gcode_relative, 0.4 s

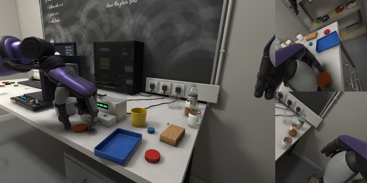R 806 -434 943, 0 0 -100, 100 0 0, 168, tips 26 -18 216, 37 182 218, 7 183 219, -22 184 213, -49 181 180. L 608 180 766, 0 0 -100, -47 88 0, 46, tips 26 -32 217, 27 -132 219, 11 -76 130, -17 -70 116, -37 -68 104. Camera 270 -289 1045, 84 48 -24, 51 -86 4

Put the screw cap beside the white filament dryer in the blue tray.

T2 G91 G1 X0.0 Y0.0 Z0.0 A0.0 B0.0 C0.0 S32.5
T2 M100 (thumb) -0.2 -11.4 -0.1
T2 M100 (index) -0.2 8.1 0.0
